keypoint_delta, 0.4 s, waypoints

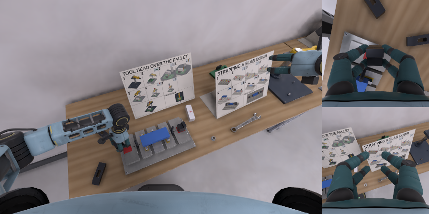R 389 318 375, -7 64 76, 100 0 9, 24, tips 19 -20 131, 19 20 131, -19 20 131, -19 -20 131. L -202 675 219, -20 96 -19, -68 0 73, 25, tips 19 20 131, 19 -22 131, -19 -21 131, -19 20 131. Base. Head 0 57. Camera 1587, 0 84 54, 100 0 0

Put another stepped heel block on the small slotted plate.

R501500500504500500495500499i500500500m500500500r500499500 L534515488508500518469500527t500475489i500538478m500539478r500464479 B500500500
